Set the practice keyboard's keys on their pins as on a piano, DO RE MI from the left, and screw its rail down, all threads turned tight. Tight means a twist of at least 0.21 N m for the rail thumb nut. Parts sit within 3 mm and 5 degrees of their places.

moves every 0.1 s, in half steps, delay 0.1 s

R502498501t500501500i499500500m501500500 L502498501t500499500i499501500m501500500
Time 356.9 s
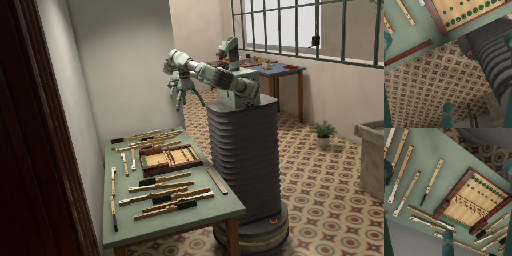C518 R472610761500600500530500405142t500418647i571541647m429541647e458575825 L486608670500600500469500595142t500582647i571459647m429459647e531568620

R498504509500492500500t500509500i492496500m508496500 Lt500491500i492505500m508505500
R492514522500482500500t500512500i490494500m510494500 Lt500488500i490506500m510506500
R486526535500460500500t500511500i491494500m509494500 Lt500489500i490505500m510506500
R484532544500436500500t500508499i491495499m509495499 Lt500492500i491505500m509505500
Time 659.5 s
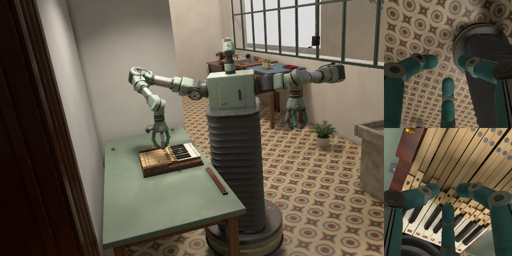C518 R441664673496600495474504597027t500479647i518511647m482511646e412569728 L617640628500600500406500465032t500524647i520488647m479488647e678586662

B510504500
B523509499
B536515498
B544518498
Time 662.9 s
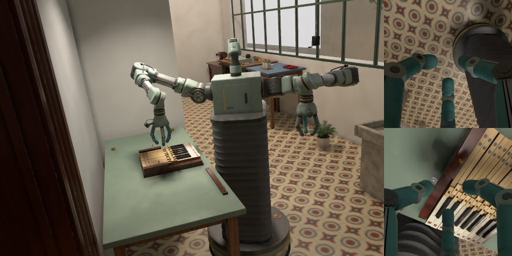C518 R446648649496600495475504597044t500470647i526515647m474515646e421561711 L622640603500600500406500465032t500524647i520488647m479488647e683586637

R488506508497502495500e486530522
R485510511496502492500e484540528
R486514514496500492500e480552533
R487520512495500490500e479560534
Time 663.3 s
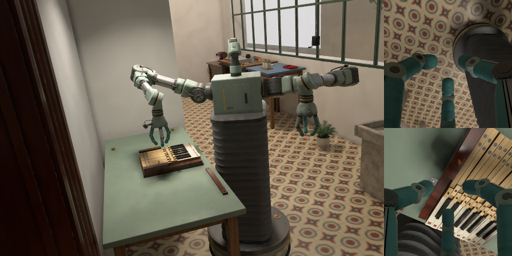C518 R444650650499600493476506597044t500470647i526515647m474515646e419564714 L622640603500600500406500465032t500524647i520488647m479488647e683586637

R491526511495498488500e477570536
R496532507494496485500e477582533
R503538505494492482500e480590527
R513544500494488482500e480602517
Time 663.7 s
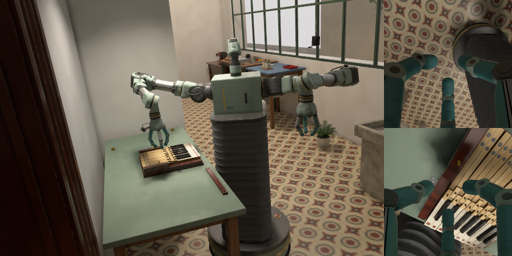C518 R443655651507599490476511596044t500470647i526515647m474515646e416575720 L622640603500600500406500465032t500524647i520488647m479488647e683586637

R523548491494484479500e481612507
R537550481494480479500e482624490
R550550472493474478500e488626474
R564548462493468478500e492628457
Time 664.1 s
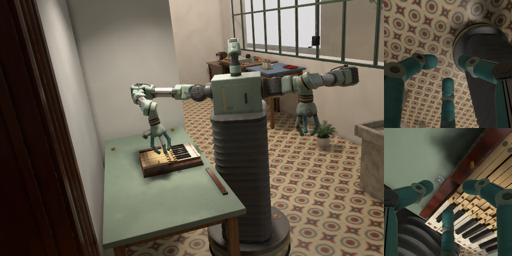C518 R447662650519597488469518593044t500470647i526515647m474515646e413592723 L622640603500600500406500465032t500524647i520488647m479488647e683586637

R577546453491462479500e499622436
R589538444491456482500e505616417
R598530437489450485500e513602395
R607520433488446490500e520588381
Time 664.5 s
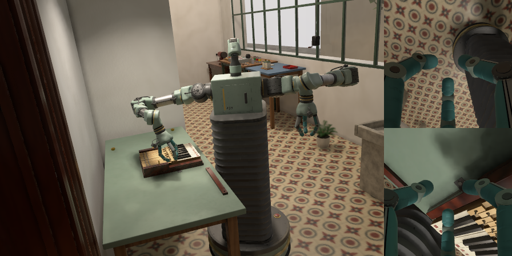C518 R460670642533594490452526584044t500470647i526515647m474515646e412612714 L622640603500600500406500465032t500524647i520488647m479488647e683586637

R611512431488442492500e525570372
R614502431488438498500e531552361
R611492434487436502500e540528351
R607484439488436508500e545510352
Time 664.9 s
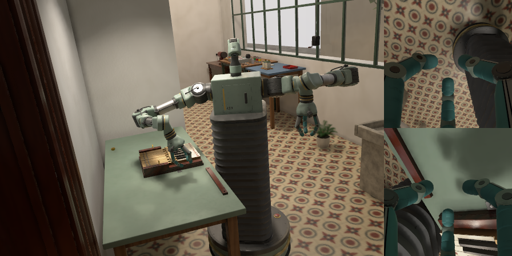C518 R478672631539592496429533562044t500470647i526515647m474515646e416624695 L622640603500600500406500465032t500524647i520488647m479488647e683586637

R600480444487438512500e550490354
R592476450487438515500e554476362
R583472455487440518500e557462370
R573470460488444521500e564454378
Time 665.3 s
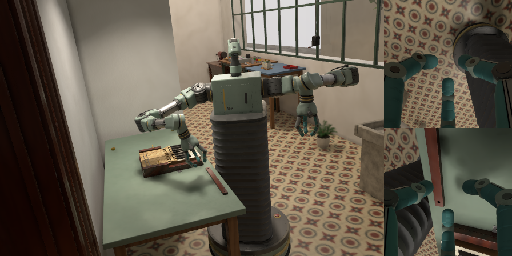C518 R494670621533594503410531531044t500470647i526515647m474515646e423624671 L622640603500600500406500465032t500524647i520488647m479488647e683586637

R564468465488448524500e561444391
R553470469488454527500
R543470474488458527500
R535472477491464526500
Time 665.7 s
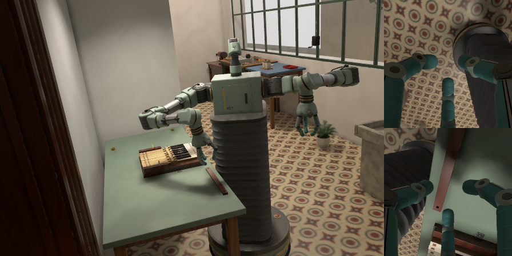C518 R504665615519598504402519501044t500470647i526515647m474515646e433616653 L622640603500600500406500465032t500524647i520488647m479488647e683586637

R527472481492468522500
R520476483493474520500
R513480488494478516500e534458466
R509484492496484515500e529460472
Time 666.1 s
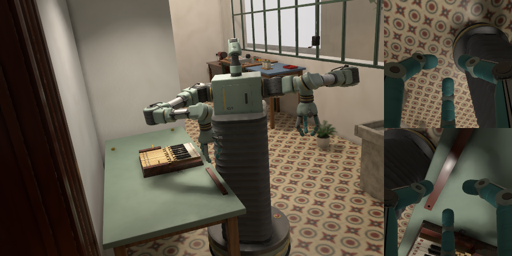C518 R508661611505600502402506483044t500470647i526515647m474515646e441608643 L622640603500600500406500465032t500524647i520488647m479488647e683587637

R504488495
hold
R500496500499498502500
R499496502
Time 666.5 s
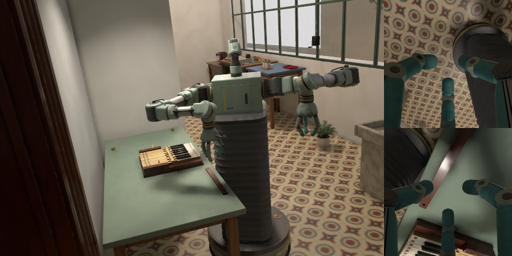C518 R509660610500600500403500477044t500470647i526515647m474515646e445602639 L622640603500600500406500465032t500524647i520488647m479488647e683587637

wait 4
R497498503
hold
hold
hold
R497536503
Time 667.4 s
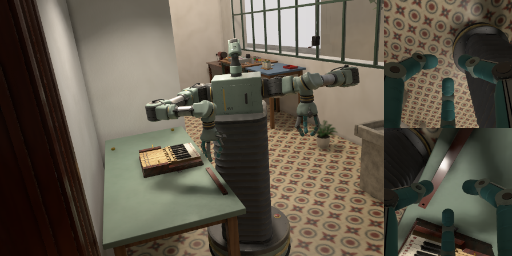C518 R509660610500600500403500477044t500470647i526515647m474515646e445602639 L622640603500600500406500465032t500524647i520488647m479488647e683587637

R497570503
R497594503
R497588503
R499560504
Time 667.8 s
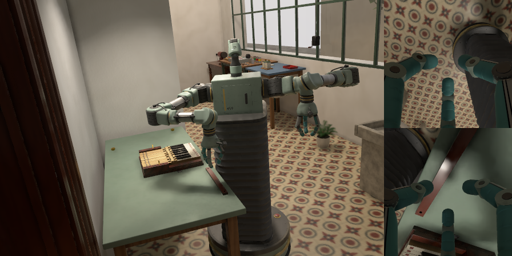C518 R509672610500600500403500477044t500470647i526515647m474515646e445610640 L622640603500600500406500465032t500524647i520488647m479488647e683587637

hold
R500508503
hold
hold
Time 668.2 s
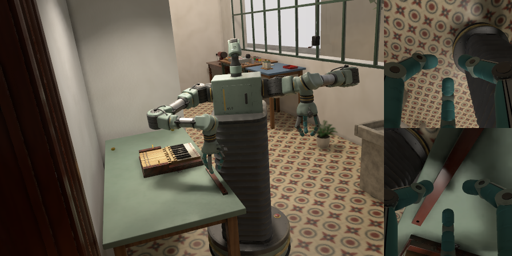C518 R509676610500600500403500477044t500470647i526515647m474515646e445612640 L622640603500600500406500465032t500524647i520488647m479488647e683587637

R499508502
R500520503
R499538504
R500550503
R499558504
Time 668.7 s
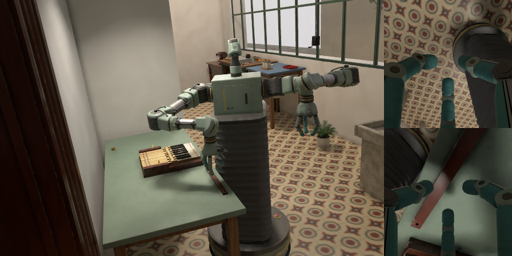C518 R509679610500600500403500477044t500470647i526515647m474515646e445614640 L622640603500600500406500465032t500524647i520488647m479488647e683587637

R500558503
R500548503
R500534503
R499518502
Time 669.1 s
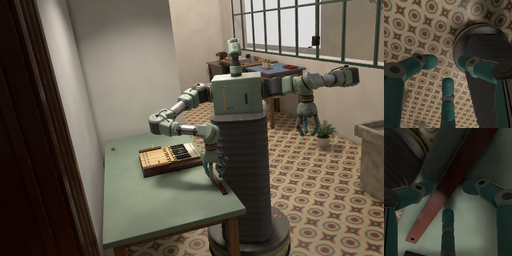C518 R509689611500600500403500477044t500470647i526515647m474515646e446620640 L622640603500600500406500465032t500524647i520488647m479488647e683587637

hold
hold
Rt500505500i496498500m503498500
Rt500512500i490494500m510494500
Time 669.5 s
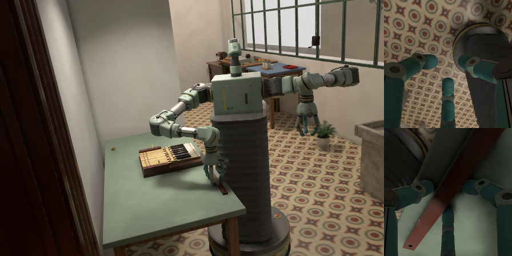C518 R509691610500600500403500476044t500470647i526515647m474515646e446622641 L622640603500600500406500465032t500524647i520488647m479488647e683587637

hold
Rt500506498i492496497m507496497
Rt500516491i481488488m518488489
Rt500526485i472482479m527482480
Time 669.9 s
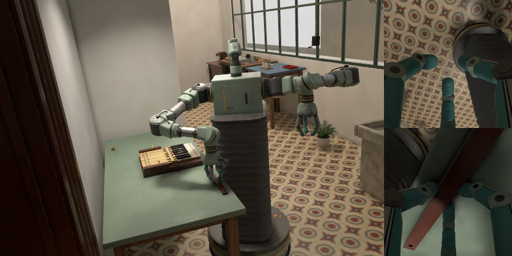C518 R509691610500600500403500477029t500476647i518512646m482512646e446621641 L622640603500600500406500465032t500524647i520488647m479488647e683587637

R497496503t500526485i474482480m526483480
R499482504t500528484i482482485m518483485
R500464503t500529483i488482488m513482488
R500450503i489481488e497478497
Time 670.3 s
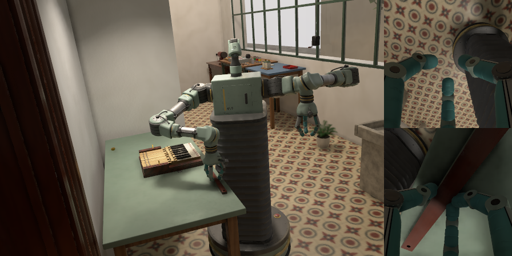C518 R509690611500600500403500477016t500477646i505511640m494511640e446621641 L622640603500600500406500465032t500524647i520488647m479488647e683587637

R499446502t500528484i489480488m512481488
R499460502
Rt500527484i490479488m511480487
hold
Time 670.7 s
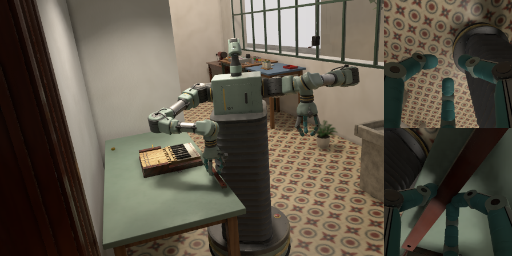C518 R509683611500600500403500477016t500477646i505511640m494511641e445617640 L622640603500600500406500465032t500524647i520488647m479488647e683586637

Rt500528484i491479489m510480488
hold
hold
R497478503t500529483i493479490m509480489
R492456504500498500500
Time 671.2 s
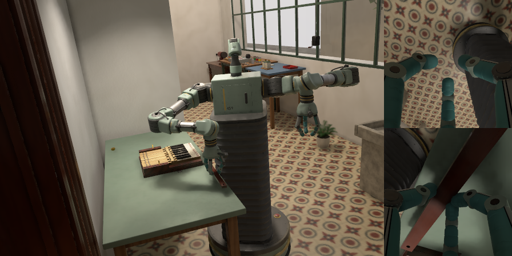C518 R509683610500600500403500477015t500476646i505510640m494510641e445617640 L622640603500600500406500465032t500524647i520488647m479488647e683586637

R469432505500494497500i494479490m508479489
R444420507501490496500
R413430510501488493500i495478491m507479490
R393446512501486493500
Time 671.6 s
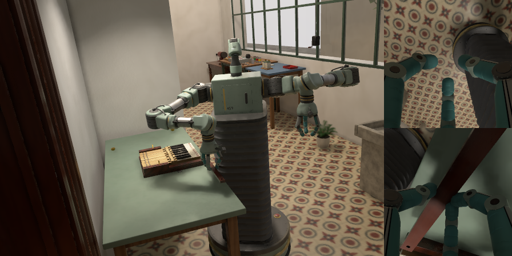C518 R505674611501600500403501474015t500476646i505510640m494510641e442611642 L622640603500600500406500465032t500524647i520488647m479488647e683586637

R379464513501486493500t500530482i496478491m506479490
R376474513502486494500
R373478513502486494500i496478491m505479491
R375482515501486496500
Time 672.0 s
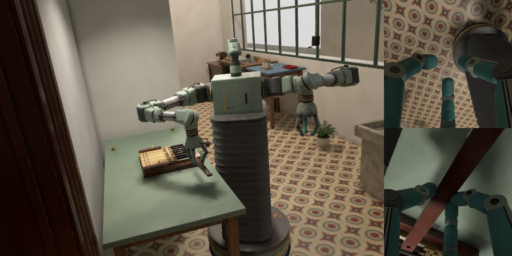C518 R485667613505600501406505466015t500476646i506509641m494509641e427604659 L622640603500600500406500465032t500524647i520488647m479488647e683586637

R377482511500486494500i497478491m504478491
R385484512501488496500
R407486510i498478492m503478491
R433488508501496498500
